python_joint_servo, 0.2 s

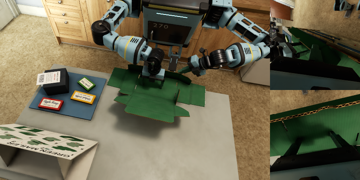R joints 112 20 -92 97 86 -87 78, 478 -42 906, 0 0 -100, 1 100 0, 99. L joints 103 59 -83 125 108 -51 54, 397 104 965, -5 -71 -70, 3 70 -72, 0. Torso joints 418. Base. Camera 1117 -37 1714, -58 -9 -81, -20 98 3
right.servo_j([1.955, 0.347, -1.609, 1.699, 1.505, -1.515, 1.370])
right.gripper.move(0.099)
left.servo_j([1.792, 1.022, -1.448, 2.180, 1.881, -0.894, 0.943])
left.gripper.move(0.000)
torso.move(0.418)
base.move(0.000, 0.000, 0.000)

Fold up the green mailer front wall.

right.servo_j([1.943, 0.339, -1.621, 1.692, 1.500, -1.511, 1.375])
right.gripper.move(0.100)
left.servo_j([1.814, 0.933, -1.454, 2.068, 1.852, -0.949, 0.949])
